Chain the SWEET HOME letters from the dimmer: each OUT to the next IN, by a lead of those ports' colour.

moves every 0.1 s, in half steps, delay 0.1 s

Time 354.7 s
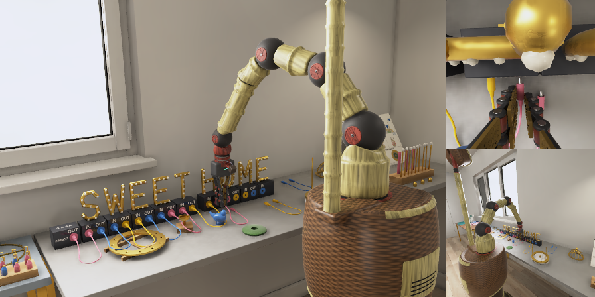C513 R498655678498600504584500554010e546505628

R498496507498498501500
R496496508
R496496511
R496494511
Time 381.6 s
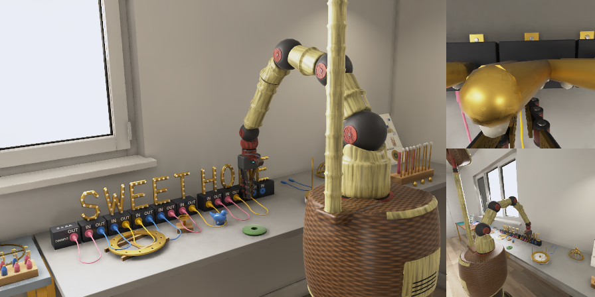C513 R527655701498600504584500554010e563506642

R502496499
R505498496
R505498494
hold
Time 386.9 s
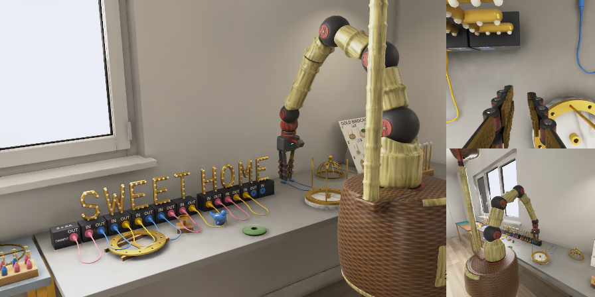C513 R569638709496600506584500554023e606487649

hold
hold
R504500518
R505504539500502500500
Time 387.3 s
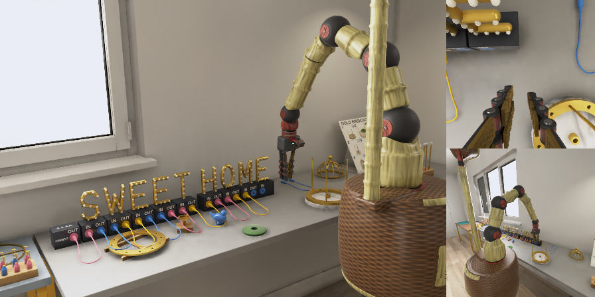C513 R570638710496600506584500554023e606487649

R510508568500504500500
R512512587500504500500
R513514601500504500500
R514514606500506500500
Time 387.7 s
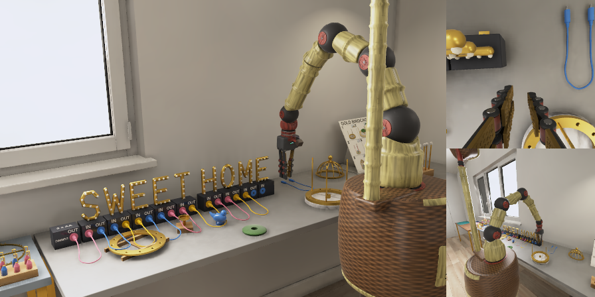C513 R571640725497600506585500552023e606493656

R514514609500506500500
R512512607500506500500
R512514607
R513516604502504499500
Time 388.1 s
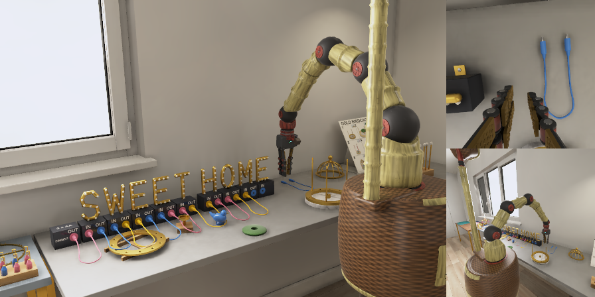C513 R573644747497600504587501549023e606505669

R513528594502506499500
R509538577503506500500
R506544546503504500500
R502536519503502500500
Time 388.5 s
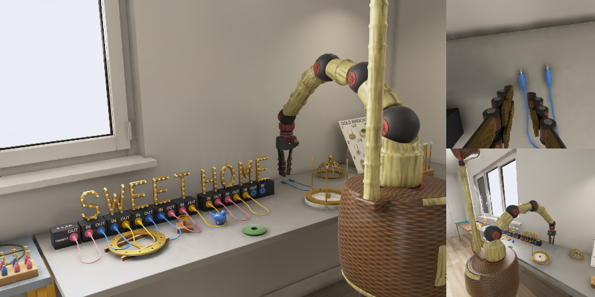C513 R575651766497600504589500546023e607520680

R500520500
hold
hold
R499498498
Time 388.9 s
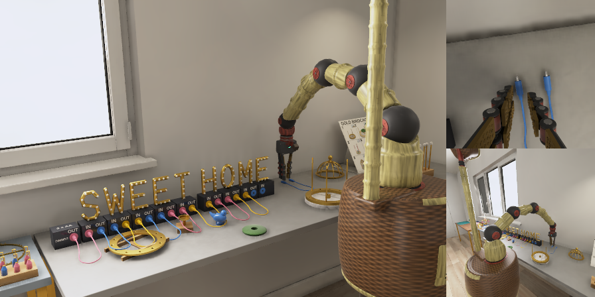C513 R575655767497600505589500545023e607525682

hold
R499502498500494500500
R499508496500484500500
R501516494500480500500
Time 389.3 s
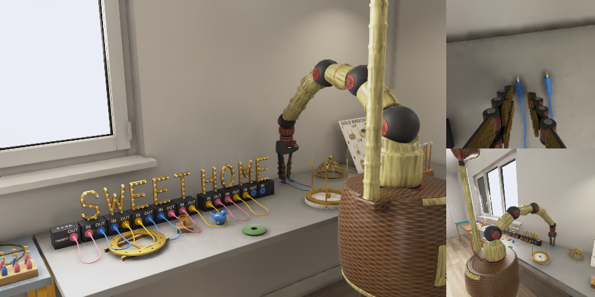C513 R575656767497600505588500548023e607526683

R501522494500486500500
R500522497500492500500
R500520497
R502512499
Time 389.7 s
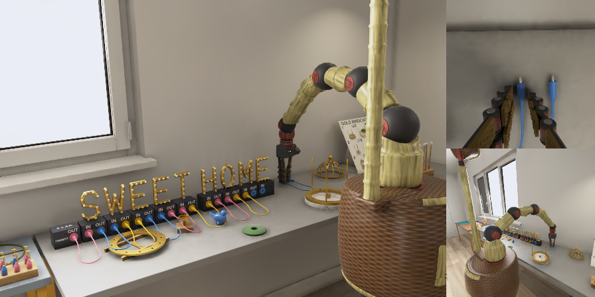C513 R575661767497600504583500556023e606529684

hold
hold
hold
R500502497500500500477
hold
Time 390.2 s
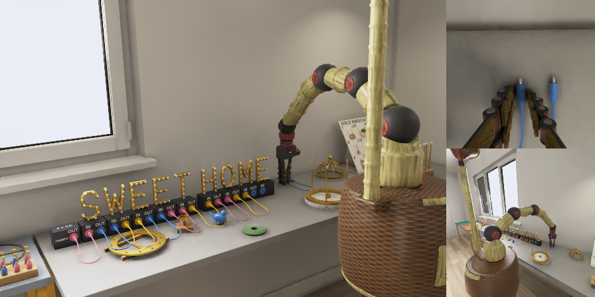C513 R575661767497600504583500556023e606530684

hold
hold
hold
R503500498
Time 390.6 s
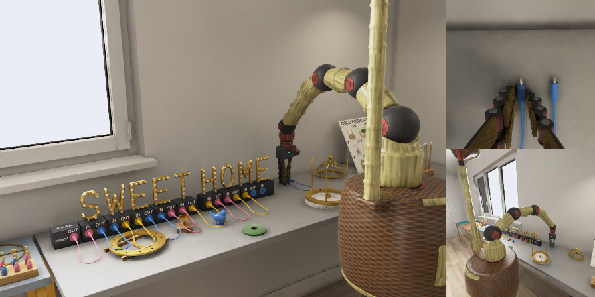C513 R575662767497600504583501556015e606531684

hold
hold
hold
hold
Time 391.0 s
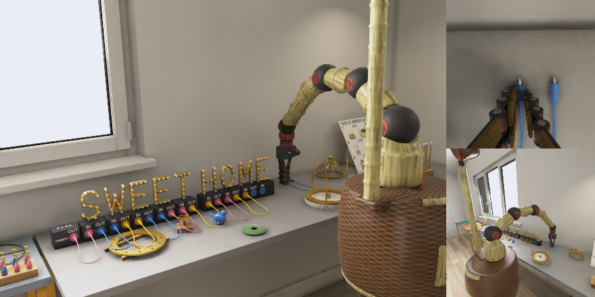C513 R575662767497600504583501556011e606531684

R503488498
R503472498
R502442499
R502414499
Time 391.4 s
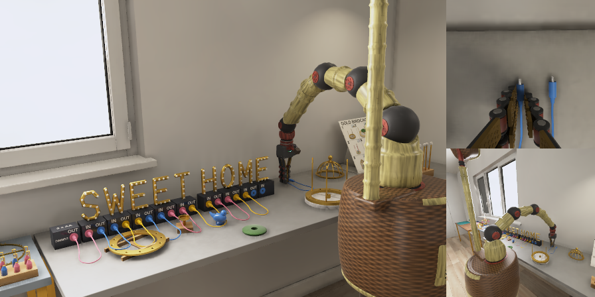C513 R575659767497600504583500556010e607529684

R507388502
R513374507
R520366512499502498500
R524364514
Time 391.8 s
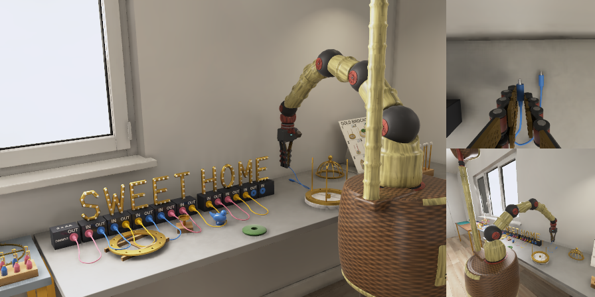C513 R577637768497600505583500556010e609516679

R528364516500502500500
R528364516500502500500
R523362513
R517362509499502498500
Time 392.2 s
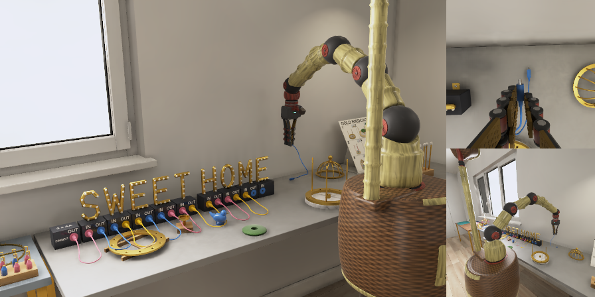C513 R582610771497600505584500555010e614504674

R511364504
R506364501
R499364496
R493364488
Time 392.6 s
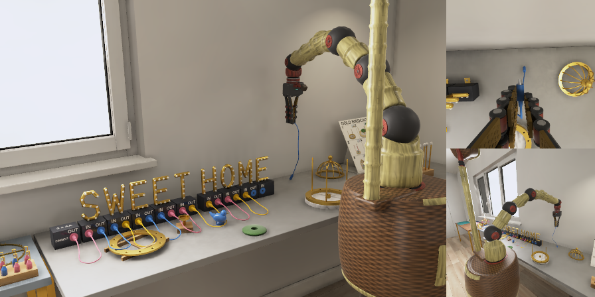C513 R584583772497600505584500554010e616496670

R482374474
R472384461
R461410444
R451432431
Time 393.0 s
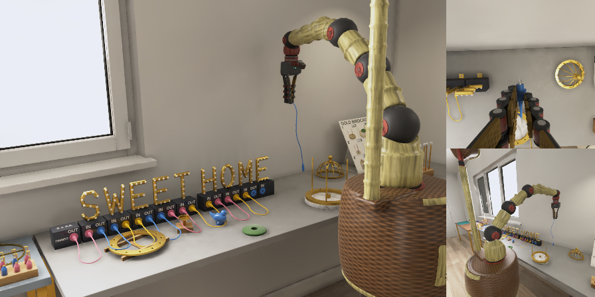C513 R580558767497600505584500554010e616488665

R447464422
R443482420
R444494422
R444496422
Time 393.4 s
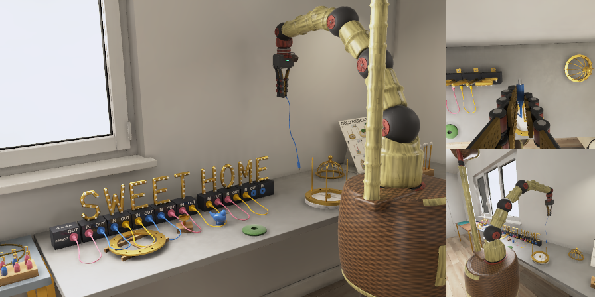C513 R569552752498600505584499554010e613479654

R446498421
R447502419
R450520423
R454540432
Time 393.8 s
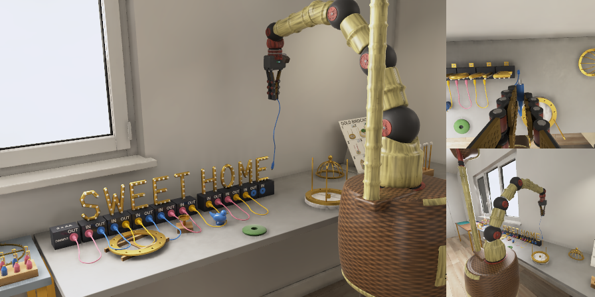C513 R558553736498600505584499554010e611473643

R463570446
R472592461
R485612474
R498620484
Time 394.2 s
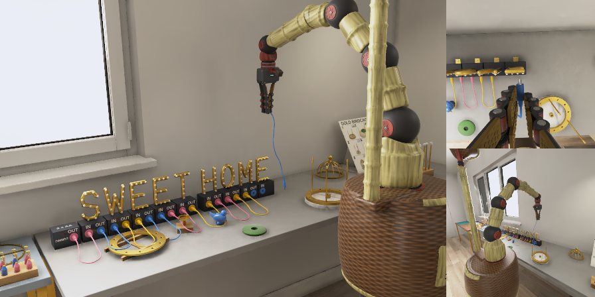C513 R550569725498600504584499554010e608472638

R518618478
R537608466
R556596451
R564590442
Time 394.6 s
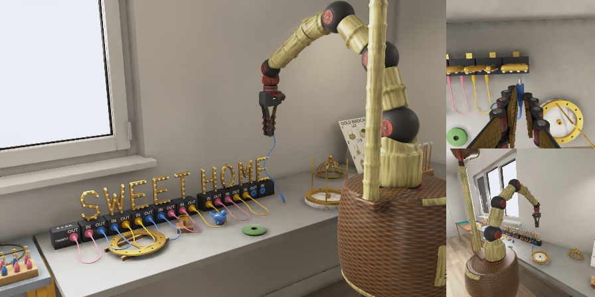C513 R554593720498600504584500554010e606476640

R556590439
R538596438
R500602444
R466604450
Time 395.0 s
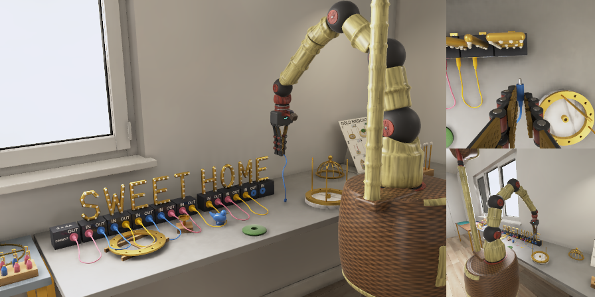C513 R563613708498600504584500554010e609476638

R441600457
R432596459
R429594464500500503500
R433594473
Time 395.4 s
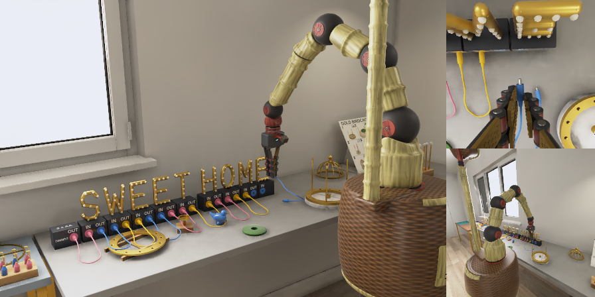C513 R551634700499600504584499554010e598486642

R446588499
R460580521
R472556532
R482534529
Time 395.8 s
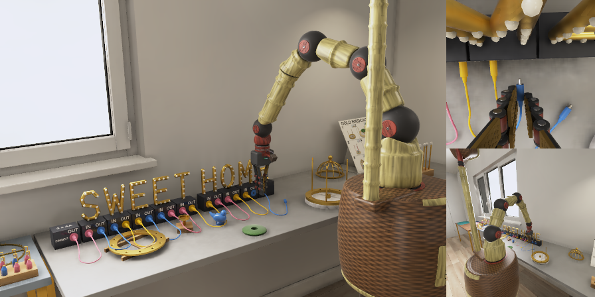C513 R540653700498600503584500554010e586500648

R491510517
R499500506
hold
hold
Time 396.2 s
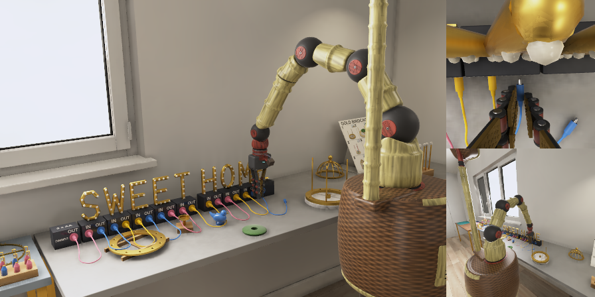C513 R538656703498600504584500554010e584505651

hold
hold
hold
R503496500
hold
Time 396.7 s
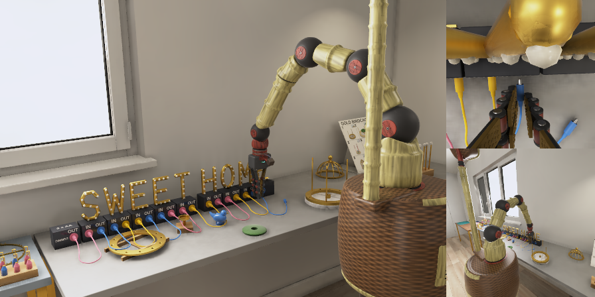C513 R538656704498600504584500554010e584505652

hold
R499494506
R497494512501498502500
R495494514
R496496511
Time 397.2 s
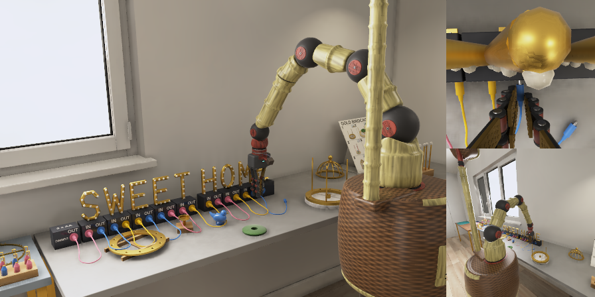C513 R538655705497600504584500554010e584505652

R496494511
R494492512
R491490515
R489490519
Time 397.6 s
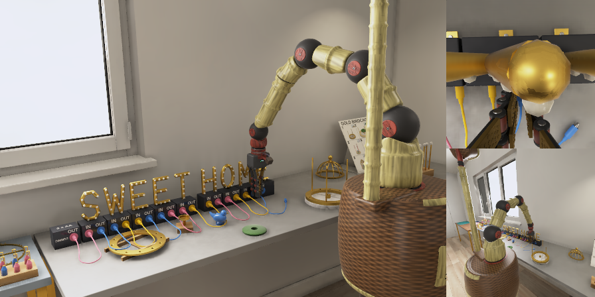C513 R537655706498600503584500555010e583506653

R486488521
R486488524
R486488524
hold
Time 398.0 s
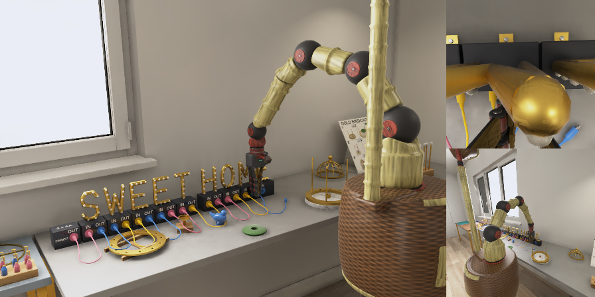C513 R536655708499600502584500555011e583508654

R496490511
R499494506
R503494500
R505496496
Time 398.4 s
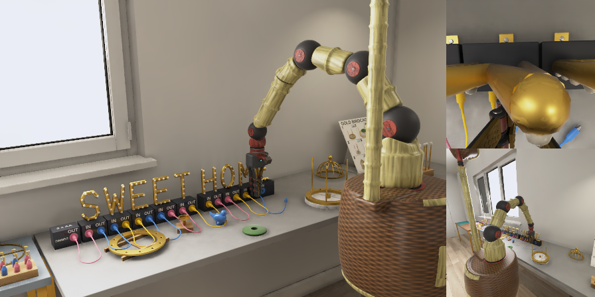C513 R536655708498600503584500555010e583507654

hold
R505496496
hold
hold
R505496496500500500512
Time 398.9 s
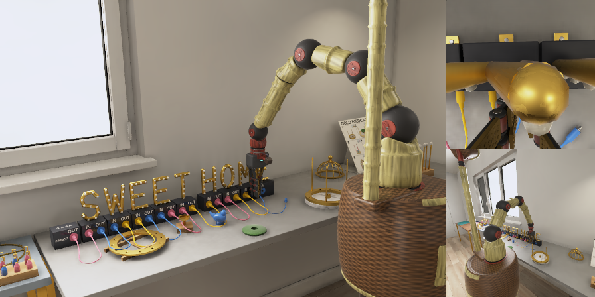C513 R536655708497600504584500555010e583506653

hold
hold
R504494499
R501496502
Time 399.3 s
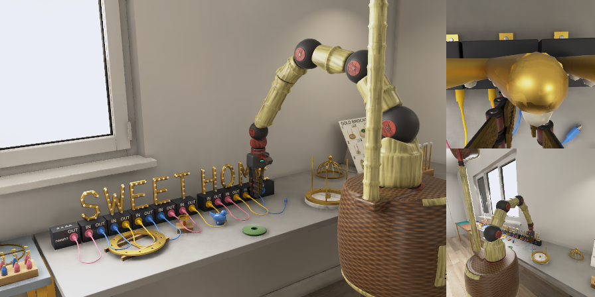C513 R537655707497600504584500555021e584506653

hold
hold
hold
hold
hold
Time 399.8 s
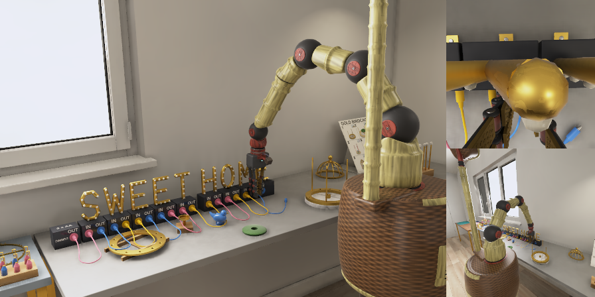C513 R536655707497600504584500555023e583506653

hold
R508480497
R515466493500504500500
R534456489500516500500
R555462485500532500500
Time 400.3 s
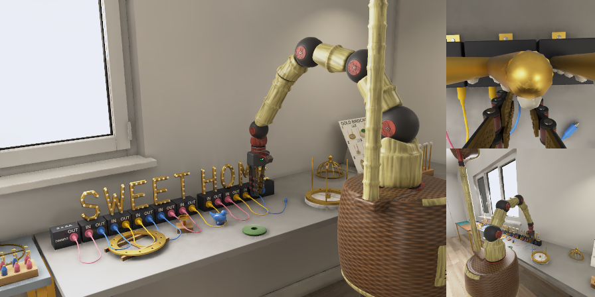C513 R537652707497600505584500554023e585504652

R572474485500548500500
R580488486500558500500
R583498486498562501500
R581500487500560500500
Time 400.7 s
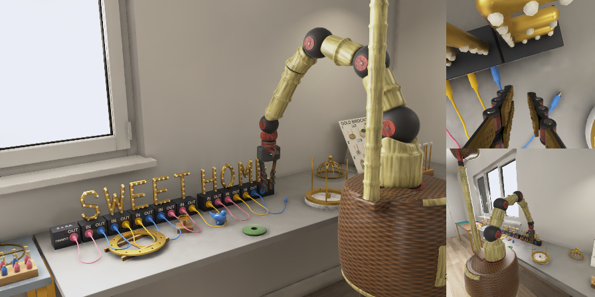C513 R550647704498600506597500526023e592496649

R576512487499554498500
R564524488499544498500
R542534492499526498500
R520532497
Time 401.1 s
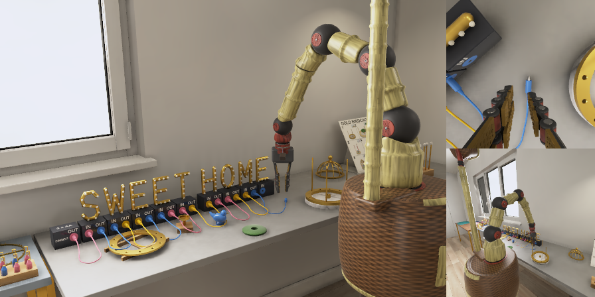C513 R565650701500600505599500488023e598495650

R504518499
R503506498
R502496499
hold
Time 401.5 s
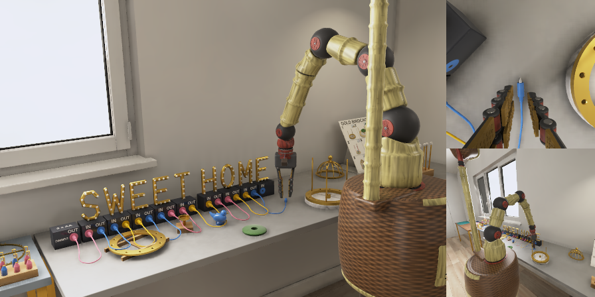C513 R567655701501600505599500484023e598497652

hold
hold
R502512496
R502526493500498503500
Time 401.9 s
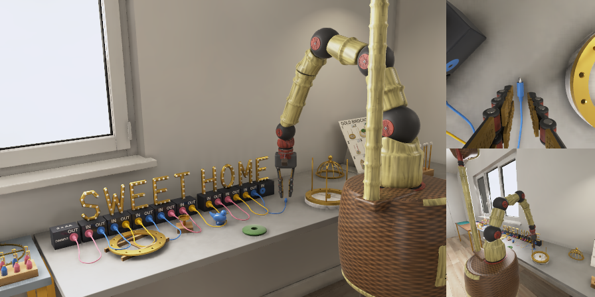C513 R567655701501600505599500484023e598497652

R502534493
R500528497
R502516499
hold
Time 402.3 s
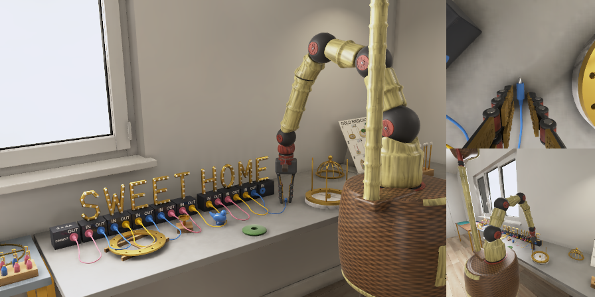C513 R567662700500600505599501485022e596501654

hold
R503500500502500499478
hold
hold
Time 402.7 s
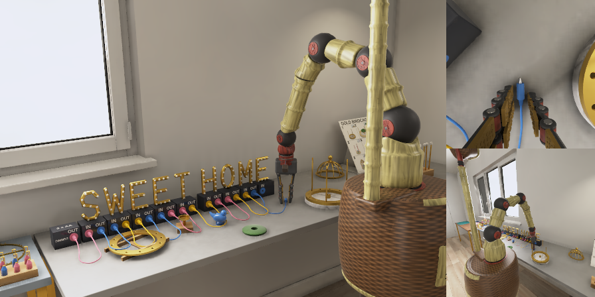C513 R567662700500600505599501485022e596502654

hold
hold
hold
hold
